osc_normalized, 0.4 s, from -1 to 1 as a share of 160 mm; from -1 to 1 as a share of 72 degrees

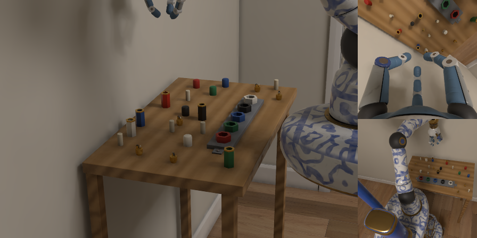R 552 -68 302, 4 0 -100, -8 100 -1, 31, tips 0 -24 146, 20 12 147, -20 12 147. Base. Camera -12 1306 625, 34 -86 -38, -93 -35 -3

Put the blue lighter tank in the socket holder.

[0.265, 0.198, -0.466, 0.004, -0.003, 0.013, 0.55, 0.000, 0.000, 0.000, 0.000, 0.000, 0.000, 0.000, 0.000, 0.000, 0.000, 0.000, 0.000]
